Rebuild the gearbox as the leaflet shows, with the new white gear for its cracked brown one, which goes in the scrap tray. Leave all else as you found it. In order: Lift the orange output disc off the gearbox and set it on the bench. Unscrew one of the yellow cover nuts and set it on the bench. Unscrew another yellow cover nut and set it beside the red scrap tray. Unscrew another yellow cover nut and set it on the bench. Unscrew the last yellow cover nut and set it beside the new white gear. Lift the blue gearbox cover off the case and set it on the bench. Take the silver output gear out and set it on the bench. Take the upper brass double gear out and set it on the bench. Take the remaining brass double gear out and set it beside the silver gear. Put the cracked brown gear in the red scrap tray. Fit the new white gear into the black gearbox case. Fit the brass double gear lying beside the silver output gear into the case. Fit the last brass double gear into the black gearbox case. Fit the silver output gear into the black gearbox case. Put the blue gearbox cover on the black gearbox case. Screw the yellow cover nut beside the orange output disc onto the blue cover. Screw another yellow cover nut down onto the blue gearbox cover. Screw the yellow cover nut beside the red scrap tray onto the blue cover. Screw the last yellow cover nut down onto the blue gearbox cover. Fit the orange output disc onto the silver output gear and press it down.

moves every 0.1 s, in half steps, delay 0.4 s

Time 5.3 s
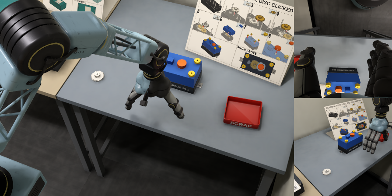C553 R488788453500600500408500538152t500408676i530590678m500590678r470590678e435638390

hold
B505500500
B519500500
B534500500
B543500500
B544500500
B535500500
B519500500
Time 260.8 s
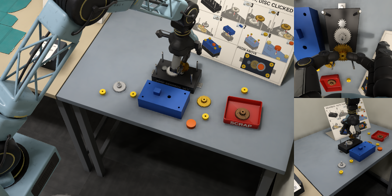C553 R514798507500600500546500589016t500479657i530602674m500518660r470595676e450657444

R500512500
R500508500
R500508500
R500510500
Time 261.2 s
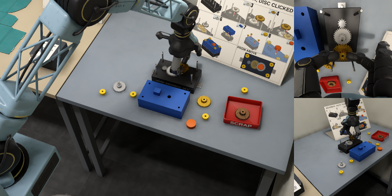C553 R514801507500600500545500589016t500479657i530602674m500518660r470595676e450658444

R500510500
R500508500
R500508500
R500510500
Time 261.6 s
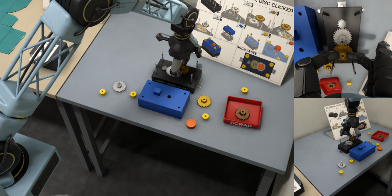C553 R514803507500600500546500589016t500479657i530602674m500518660r470595676e451659445

R500510500
R500508500
R500504500
R500502500
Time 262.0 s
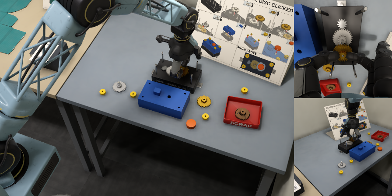C553 R514805507500600500546500589016t500479657i530602674m500518660r470595676e452660446

hold
hold
Rt500511495i500503498m500481490
Rt500499500i500501500m500499500
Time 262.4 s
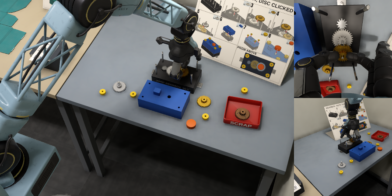C553 R514807507500600500546500589016t500479657i530602674m500518660r470595676e452661446

Rm500500501
R500502500t500499500m500501500
hold
Rt500499500m500501500r500502499
Rt500495500i500504497m500506500r500507497
Rt500492501i500513491m500509500r500516492
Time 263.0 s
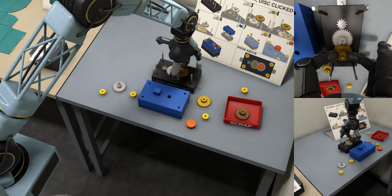C553 R514807507500600500546500589020t500477658i530602674m500519660r470595676e452661446

Rt500492501i500513491m500509500r500517491
Rt500494500i500514490m500508500r500516490
Ri500511491r500514489
Rt500497500i500508493r500512491
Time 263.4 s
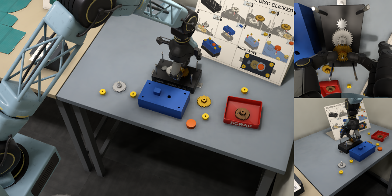C553 R514807507500600500546500589027t500473657i530606671m500523660r470601673e452661446

R500478500t500500501i500506495r500509493
R500440500t500504500i500503497m500498500
R509416486500502500500t500511497i500497502m500487495r500497503
R528418459500508500500t500518493i500493506m500476489r500494505
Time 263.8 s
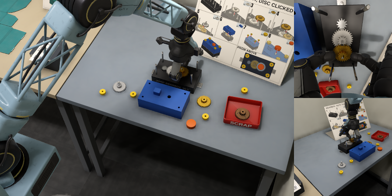C553 R514807507500600500546500589039t500468657i530621660m500530659r470620661e452661446

R548444435500512502500t500500501i500502499m500500502r500501499e506474450
R560474418500514502500m500507505r500504496
R564508412500514500500r500505496
R561536416500514500500r500505496
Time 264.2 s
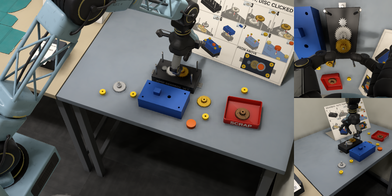C553 R515794505501600500546500589028t500473656i530622659m500524657r470622659e449656443

R549560431500512500500
R533576454500512500500r500502498
R518578477498508500500r500502498
R506566491
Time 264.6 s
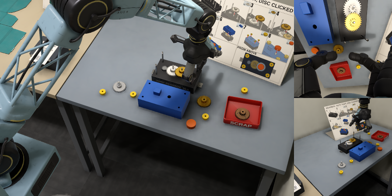C553 R530792486500600500556500583031t500472658i530624657m500526660r470623659e454654432

R500544498
hold
R500502500
hold
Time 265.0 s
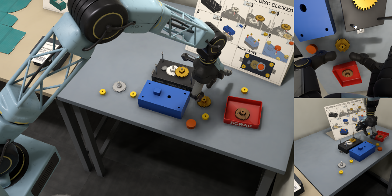C553 R535808479500600500561501579032t500471658i530625657m500526660r470623659e461662433

hold
R498524500
R498546500
R500548500
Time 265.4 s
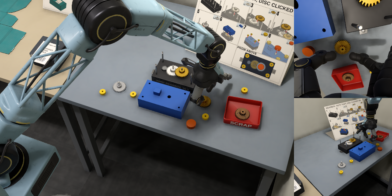C553 R535810479500600500561500579032t500471658i530625657m500526660r470623659e462663433

R500530500
R498512500
hold
hold
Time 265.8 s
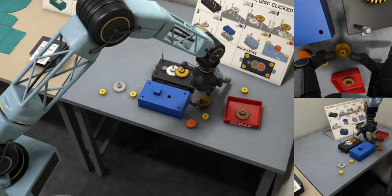C553 R535818479500600499561501579032t500471658i530625657m500526660r470623659e465667435

Rt500504500m500497500r500502498
Rt500505500m500495500
R500502500t500505500
Rt500504500m500495500
Rm500496500
Rt500502500m500496500
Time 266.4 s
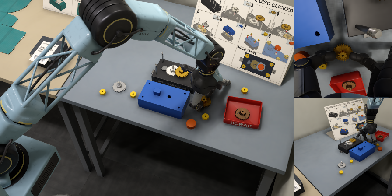C553 R534819479500600500561500579030t500472658i530625657m500525660r470622659e465668435

Rt500501499i500499501m500495498
Rt500510494i500495504m500482490r500499500
Rt500517489i500493506m500471481r500496503
Rt500520488i500493506m500469479r500493506
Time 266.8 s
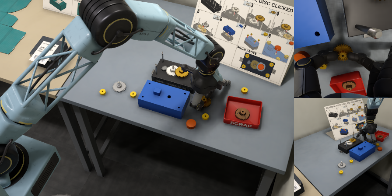C553 R534819479500600500561500579020t500476658i530625657m500520660r470622660e465668435

Rt500521488i500492506m500469479r500494505
Rt500521489i500492506m500468479r500495503
Ri500492506r500495503
Ri500492505
Rt500520488i500492505r500498501
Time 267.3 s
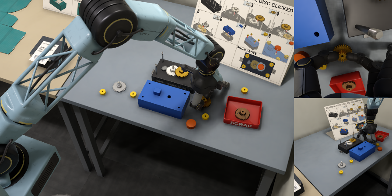C553 R534819479500600500561500579017t500478656i530618663m500518658r470614666e465668435

R498496500500500502500
R498486500i500492505m500467477
R500462502500498502500
R500432510500492502500
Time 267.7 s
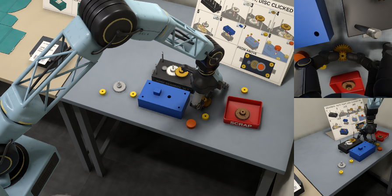C553 R535819479501600500561499579016t500479657i530611668m500518660r470609670e465668435

R500408527500488500500
R499400549498486500500
R494408570498484501500
R481422588500482502500
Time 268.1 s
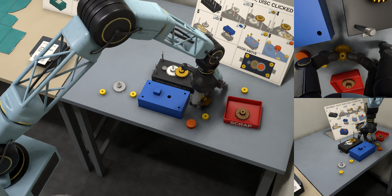C553 R534814480500600501560499580016t500479657i530602674m500518660r470603674e463664433

R463440590500484500500
R436460588500484500500
R416484571500484500500
R402506549500484500500
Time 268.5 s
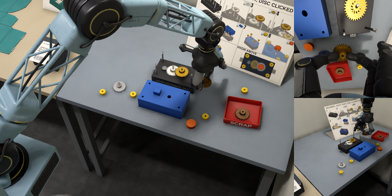C553 R533794491500600500550500586016t500479657i530601674m500518660r470602674e456658435

R407524530500484500500
R428540516500486500500
R458544505500492502500e503506505
R484536498
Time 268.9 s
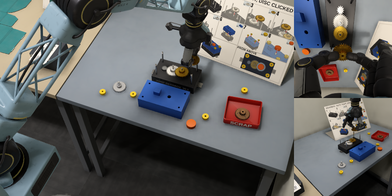C553 R519787508500600500539500592016t500479657i530601674m500518660r470602674e448654441

R499520498
hold
hold
hold
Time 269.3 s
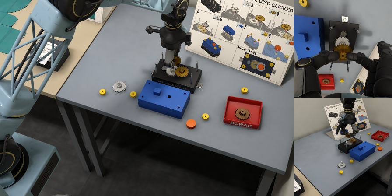C553 R506796511500600500532500595016t500479657i530601674m500518660r470602674e446654443

hold
hold
R498500500
R498502500500498500500
R500506500
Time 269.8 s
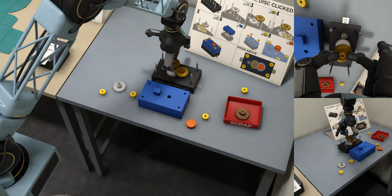C553 R506797511500600500532500595016t500479657i530601674m500518660r470602674e447654443

R500508500
R500510500
R500510500
R500510500
R500510500
R498508500
